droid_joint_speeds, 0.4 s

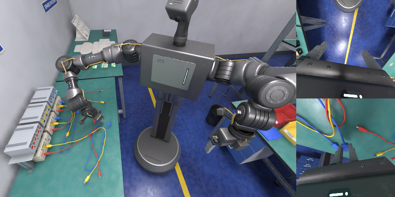R joints 66 63 -100 110 -74 -5 -33, 300 -414 59, -31 6 -95, -20 -98 0, 19. L joints 133 44 -118 133 -73 25 -157, 402 292 382, 0 0 -100, -48 88 0, 110. Torso joints 857. Camera 735 75 883, -67 -21 -71, -35 93 5

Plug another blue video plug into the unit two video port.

[0.09, 0.01, -0.08, 0.04, 0.01, 0.03, 0.03, 1.00, 0.00, 0.00, 0.00, 0.00, 0.00, 0.00, 0.00, 0.00, 0.000]
